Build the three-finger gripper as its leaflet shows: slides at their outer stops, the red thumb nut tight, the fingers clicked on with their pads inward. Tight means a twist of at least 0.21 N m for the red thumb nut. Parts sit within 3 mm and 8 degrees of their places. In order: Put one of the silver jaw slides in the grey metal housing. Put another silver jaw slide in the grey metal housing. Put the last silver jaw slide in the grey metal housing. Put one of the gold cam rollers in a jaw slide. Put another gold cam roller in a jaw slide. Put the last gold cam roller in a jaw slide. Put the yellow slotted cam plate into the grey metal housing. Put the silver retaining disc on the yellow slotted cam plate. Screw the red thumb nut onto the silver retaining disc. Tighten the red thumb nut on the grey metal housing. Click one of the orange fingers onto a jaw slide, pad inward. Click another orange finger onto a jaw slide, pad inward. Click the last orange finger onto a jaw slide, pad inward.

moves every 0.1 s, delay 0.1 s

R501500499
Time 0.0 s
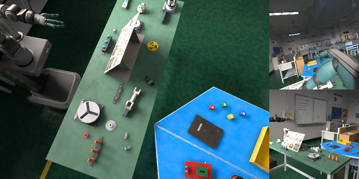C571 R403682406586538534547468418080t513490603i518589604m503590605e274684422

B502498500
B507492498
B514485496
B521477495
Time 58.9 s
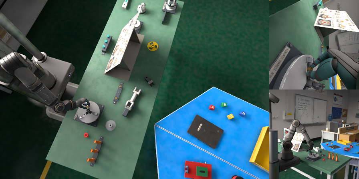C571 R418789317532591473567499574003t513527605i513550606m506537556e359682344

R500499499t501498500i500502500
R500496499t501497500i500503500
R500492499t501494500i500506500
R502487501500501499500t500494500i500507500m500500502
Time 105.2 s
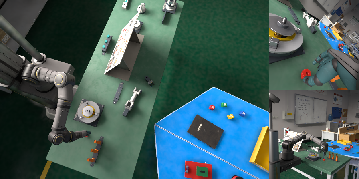C571 R418792272500600503599500514026t513512605i512567606m505537562e402725338

hold
hold
hold
hold
R500508500t500503500i500496500
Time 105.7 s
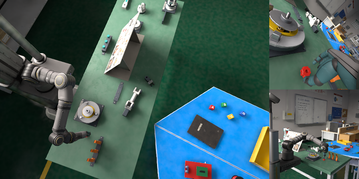C571 R418793271500600500598500517026t513512605i512567606m505537562e402726338

R500515500t500505500i500494500
R499518500i500494500
R500513500t500505500i500493500
Rt500505500i500493500
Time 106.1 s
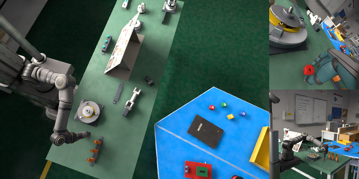C571 R418797271500600501598500517020t513516605i513561606m505537562e403727337

Ri500493500
Rt500502500i500497500
Rt500504499i501494498
Rt500508498i501490497m500500497
Rt500509498
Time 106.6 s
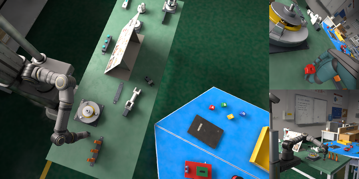C571 R418798271500600500599500517015t513519605i513557606m505537562e403728337

R500498500t500510498i501490498
R500494501500499500500t501510498m500500497
R500487508500492500500t501509498
R501480516500485500500m500500497e501494508
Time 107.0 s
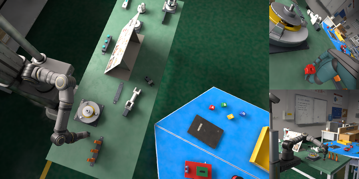C571 R418798271500600500598500517014t513519605i512556606m505537559e403727337

R502473524500479499500
R503469530500477500500m500500497
R503467533500477500500e496475518
R503466535501477500500e491466519
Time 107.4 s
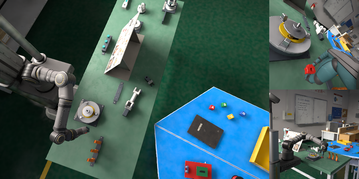C571 R418790278500600500593500538014t513519604i512556606m505537556e403724340

R503467537501477500500m500501498e485460518
R502469539501477500500e483461519
R503472540500477500500e482465521
R503477540500477500500e482468520
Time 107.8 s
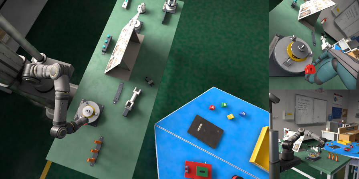C571 R419778291500600500579500561015t513519604i512556606m505538553e399712347

R503487538501476501500e486477517
R502497534501477501500e489484512
R502505526501479501500e492490505
R502507518500483500500
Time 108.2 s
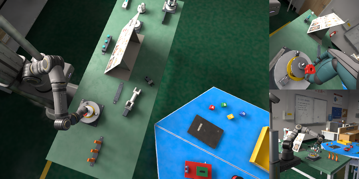C571 R420773304500600500559500581015t513519604i512556606m505538553e394703354

R501505509500489500500
hold
hold
hold
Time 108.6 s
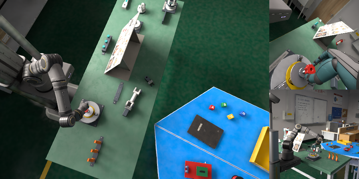C571 R420775309500600500545500589015t513519604i512556606m505538553e392701355

R500503500501500500500
R501506501502500500500
R501508501
R501508500
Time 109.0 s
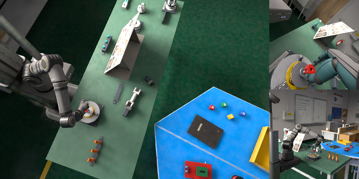C571 R421776309500600501545499589015t513519604i512556606m505538553e393702354

R500508500
R500507499500504500500
R500505499500521500500
R500503499500542500500e490487518
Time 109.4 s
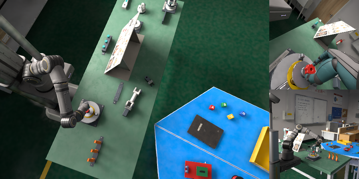C571 R421779309500600502548499588015t513519604i512556606m505538553e394703353

R500501499499557500500
R500501498500563500500e482483537
R500501498500564500500
R500501498500564500500e480492550
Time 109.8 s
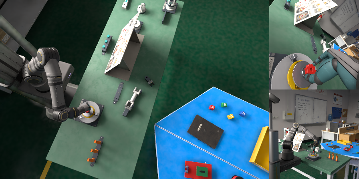C571 R421779309501600501591499541015t513519604i513556606m505538553e389697361

R500501498500563500500
R499500498500560500500e485509558
R499500499499542500500
R500500499499522500500
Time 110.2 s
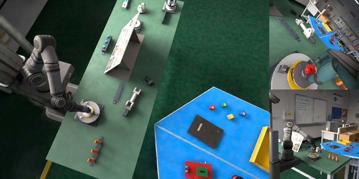C571 R421779308501600501595499468015t513519604i513556606m505538553e383696379

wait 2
R500500499
Rt500507499i501493498
R497500501t500502500i500498500
R495499502t500499500i500501500
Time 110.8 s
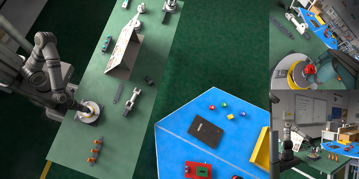C571 R421779308501600500591499458015t513519604i513556606m505538553e381698385

R494499503500500501500t500498500i500501500
R493499501t500497500i500500499
R488500494500497501500t500496500i500499499
R481500487500495501500t500494500i501501499m500500501
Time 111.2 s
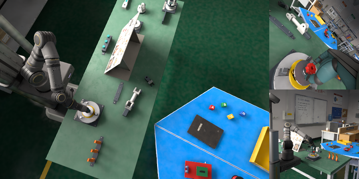C571 R419779309501600500591499458020t513518604i512563606m505538553e380698386

R475500490500493501500i501501499m500499505
R476500500501492500500t500498500m500500505
R483500514501491500500t500501500m500500505
R493500522500491500500i500499500m500500505
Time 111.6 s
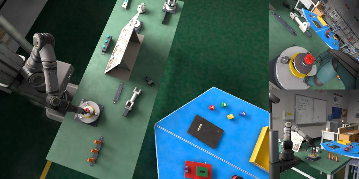C571 R412779307500600500593500464026t512513604i513566605m505537557e380696382

R505500525500491501500i501497500
R516500523500491500500i502499500m500500502
R523501510500491500500m500500502
R524501496501491500500i501505500
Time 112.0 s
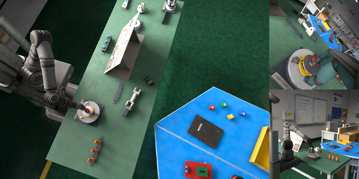C571 R411779314500600500596500474022t513514604i513560605m505537561e377695386

R517501481501491500500i500503500
R508500472500492500500
R495500469500492500500i498503501e515498465
R485500472500492500500e512499469
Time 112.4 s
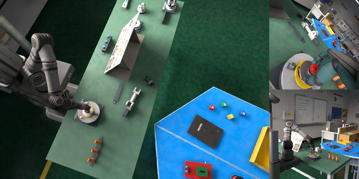C571 R418779311500600501599500484024t513514604i514566605m505537562e380694379

R478500485500492500500
R478500500500492500500i499495500
R484500515500492500500i500498500
R492500524500492500500i501498500
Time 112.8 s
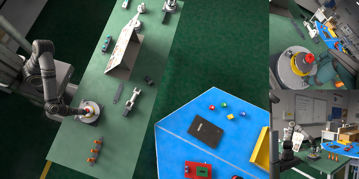C571 R412779304500600500600500494025t513514604i512566606m505537562e383693370

R504500526500492500500i502498500
R515501522500491501500
R522501508500491501500i501505500
R523501494500491500500i500506500
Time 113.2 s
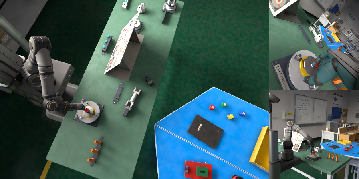C571 R411779312500600500600500503021t513514604i513560605m505537562e379692375

R518500480500492500500
R510500471500492500500i499504500e519508470
R498500468500493500500i498502500e517508470
R487500474500492500500
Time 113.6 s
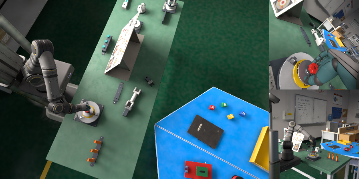C571 R418779309500600500599500514025t513514604i514568605m505537562e383694368

R480500488500492500500i499496500
R479500502500492500500i500496500
R483500516500492500500
R490500524500492500500i501496500
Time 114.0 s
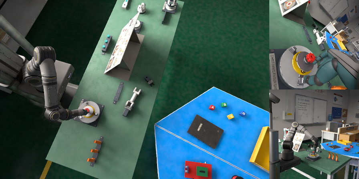C571 R412779303500600500597500524025t513514604i512567605m505537562e385694361

R502500527501491500500e493497515
R514501521501491500500e500501511
R522501506500491501500i500505501
R525500492500492500500
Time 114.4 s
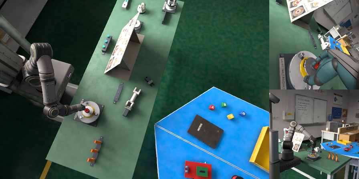C571 R411779310500600500594500533022t513514604i513561605m505537562e383693365

R521500479500492500500i499506500
R513501470500492500500
R500501469500492500500
R490501475500493500500i499497500
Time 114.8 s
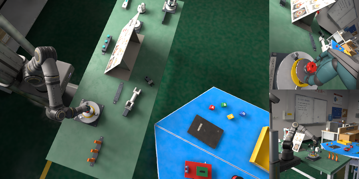C571 R418780306500600500590500543026t513514604i513569605m505537562e387696360

R489500486i500496500
R493500494500498500500
hold
hold
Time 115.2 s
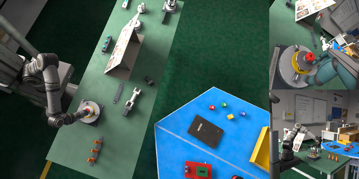C571 R415780300500600501587500549024t513514604i512565605m505537562e389698354

hold
R492499504500498500500e499499504
R484499510500496500500e496496507
R483499519500495500500
R489500526500494500500
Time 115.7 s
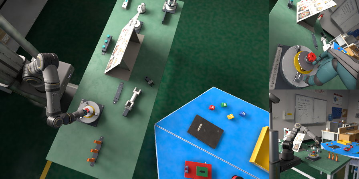C571 R413780301500600500587500550024t513514604i511565605m505537562e389698355

R502500526500493500500
R514501519500493500500i501505501
R522501505500494500500i501506501
R526501492500494500500i500507501
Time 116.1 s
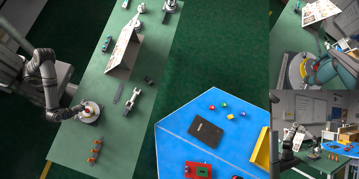C571 R412780309500600500583500556022t513514604i513560605m505537562e386695359

R522501480500494500500e517516483
R515501472500495500500i499503500e517518478
R501501473500495500500i499499500
R489500479500495500500i498496499
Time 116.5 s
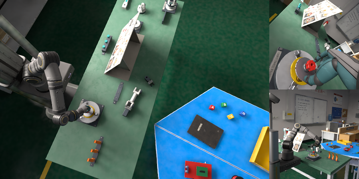C571 R419780305500600500578500562026t513514604i514571606m505537562e391699355

R480499492500494500500i499496499
R476499504500494500500i499494499
R479500517500494500500i501494500
R486500526501494500500i501497500
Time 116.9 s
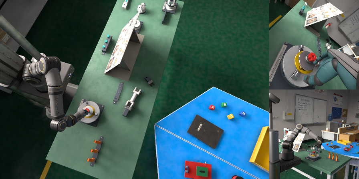C571 R415780300500600500574500567024t513514604i511566605m505537562e391700350

R502500525500494500500i501501501e497495516
R515501518500494501500i501504501
R524500505500494501500
R527500493500494500500i499505500
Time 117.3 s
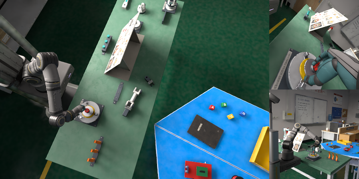C571 R413780307500600500569500572021t513514604i513560605m505537562e389698355

R524500480500494499500i498506500
R516501472500495499500i498501500
R501501474500495500500i498497500
R488500480500495500500i499495500
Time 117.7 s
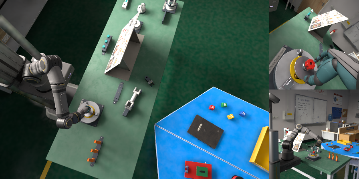C571 R421780304500600500564500577026t513514604i513570605m505537562e392702351

R479500493500494500500i500497500e500501494
R475500505500494500500e497496503
R479500517500494500500i502497500e496492512
R487501525500494500500e494490517
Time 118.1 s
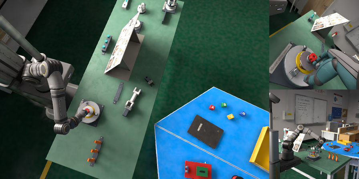C571 R415780299500600500559500581023t513514604i512563605m505537562e393703347

R499501528i501504500e494491520
R509501526e496493519
R520500515e501500512
R527500504
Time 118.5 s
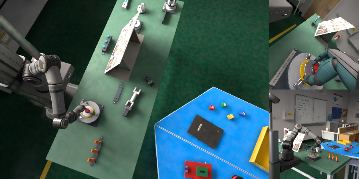C571 R413780308500600500554500584023t513514604i513564605m505537562e391700353

R523501497
hold
R504500499
hold
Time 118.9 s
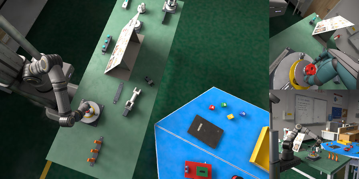C571 R420780309500600500554500584024t513514604i513565605m505537562e392702354

hold
R500500500500512500500t500505500i499496500
R500501499500524500500
R500501499500534500500t500505500i500496500e491489515
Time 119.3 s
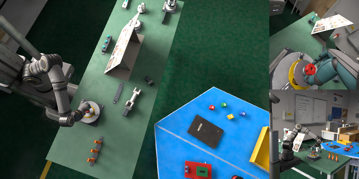C571 R421781309500600500560500580021t513516604i513563605m505537562e392701354

R499500499500534500500t500499500i500496500
R500500500500525500500i500496500
Rt500498500i500496500
Ri500496500
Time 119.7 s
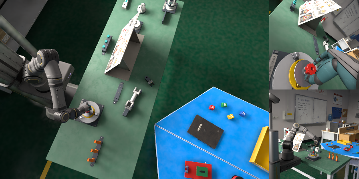C571 R420781309500600500584500554018t512517604i513559605m505537562e389697359

R500499499500504500500t500502500i500499500
R500499499500521500500t501510498i501492498m500500498e493495514
R500500499500541500500t502519496i503484495m500500497
R500500500500556500500t502524493i503477492e481490543
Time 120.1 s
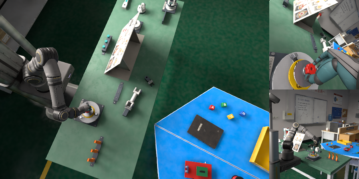C571 R421781309500600500591500541015t512519604i513557605m505537562e388696361

R499500499500559500500i503479492m500500497
R499499499500549500500t503524493i503478492m500500497
R500499499500536500500
R500499499500526500500m500500497
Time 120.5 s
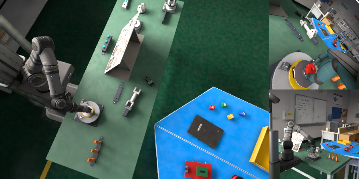C571 R420781308500600501598500478013t511521604i514556605m505537558e382694375

R500499499499522500500t505523492i503477491e497509524
R500500499499521500500
R500500500500522500500m500500498
R501500501500532500500
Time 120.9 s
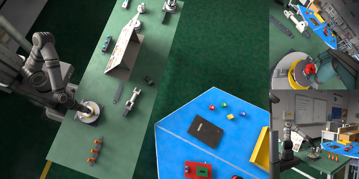C571 R420781308500600500588500452012t511521604i518556605m505537555e380696384

R501500501500543501500e498527540
R501500500500550501500t508522493m500501498
R501499500500552500500e512563547
R501500500499547500500t511522492i498477490
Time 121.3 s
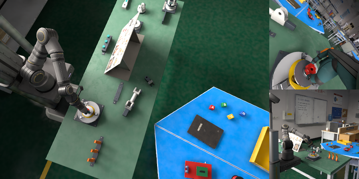C571 R420781308500600501554501416012t509522604i519556605m505537553e379704396

R501500500499531500500
R501500499499515501500
Rt513523492i497477490
hold
